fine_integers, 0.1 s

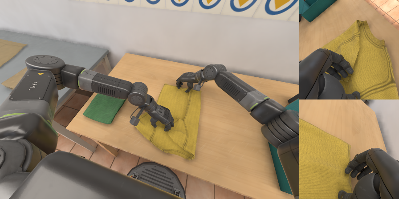R 602 -10 29, 10 0 -100, 39 92 4, 36, tips 15 21 124, 21 72 125, 4 72 125, -12 73 122, -27 75 109. L 320 55 28, -5 0 -100, -6 100 1, 38, tips 15 -21 124, 21 -73 125, 4 -73 125, -13 -74 121, -28 -75 109. Base. Head 18 51. Camera 88 25 565, 56 20 -80, 32 -95 -1
60161,-1031,2862,6029,29883,341,3560,1495,2149,12429,2114,7200,12497,396,7218,12498,-1244,7261,12156,-2746,7480,10883,32025,5498,2772,864,-30919,-71,3781,1499,-2055,12408,2120,-7332,12522,390,-7341,12537,-1259,-7374,12141,-2790,-7541,10927,0,0,0,3221,8884

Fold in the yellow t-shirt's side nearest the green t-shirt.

60111,-182,2739,6276,29761,381,3561,1490,2162,12429,2054,7271,12504,404,7264,12532,-1223,7215,12146,-2738,7487,10880,31988,6885,2774,997,-30905,-58,3771,1486,-2024,12391,2070,-7292,12557,397,-7324,12547,-1257,-7391,12175,-2791,-7505,10928,-7,-4,0,3221,8884
